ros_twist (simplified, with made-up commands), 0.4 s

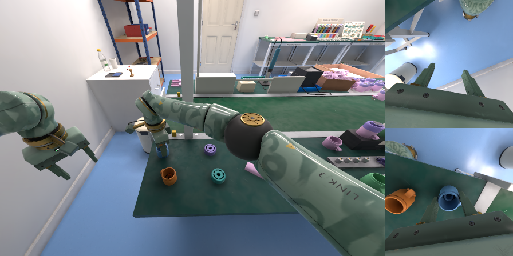R 569 127 35, -1 -1 -100, 87 49 -1, 48. L 448 351 97, 0 0 -100, -78 62 0, 66. Base. Head 0 42. Camera 231 0 456, 74 0 -67, 0 -100 0

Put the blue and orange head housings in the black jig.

right_twist: {linear: {x: -0.005, y: -0.022, z: 0.066}, angular: {x: 0.00, y: 0.01, z: 0.15}}
right_gripper: {position: 0.040}
left_twist: {linear: {x: 0.002, y: -0.083, z: 0.000}, angular: {x: 0.00, y: 0.00, z: 0.00}}
left_gripper: {position: 0.066}
cmd_vel: {linear: {x: 0.000, y: 0.000}, angular: {z: 0.000}}
head: {pan: 0.00, tilt: 0.00}
